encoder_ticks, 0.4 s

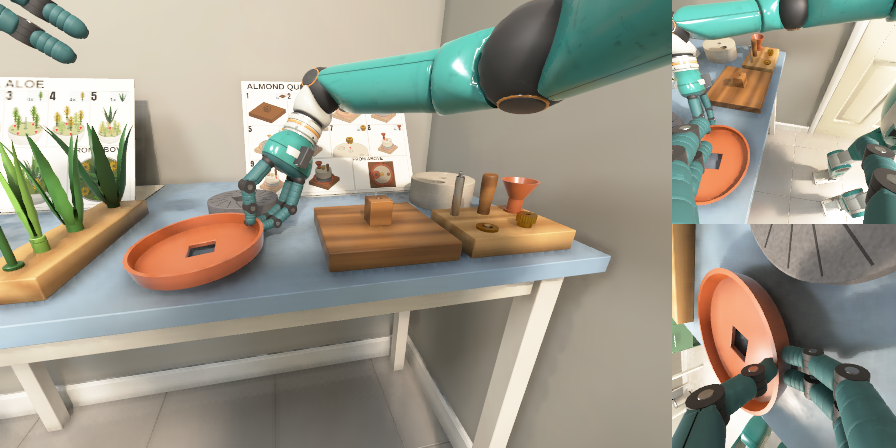R joints 82 44 -49 50 105 -84 95, 617 -163 838, -11 57 -81, 16 -80 -58, 1, tips 0 -12 145, 12 6 146, -12 6 146. L joints 76 44 -21 98 -70 88 -127, 461 22 1061, -22 -79 -58, -97 24 4, 126, tips 0 75 145, 12 -74 147, -12 -74 147. Torso joints 430. Base. Head -31 22. Camera 183 -48 1003, 80 -48 -37, -51 -86 0
2984,2553,1489,2613,3242,1090,3132,1,0,-12,145,12,6,146,-12,6,146,2910,2543,1811,3163,1249,3051,598,126,0,75,145,12,-74,147,-12,-74,147,430,0,0,2048,1696,2297

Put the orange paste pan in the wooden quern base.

2962,2676,1522,2721,3287,1047,3168,0,0,15,129,12,-14,135,-12,-13,136,2909,2543,1811,3164,1249,3051,598,126,0,75,145,12,-74,147,-12,-74,147,431,0,0,2048,1696,2297
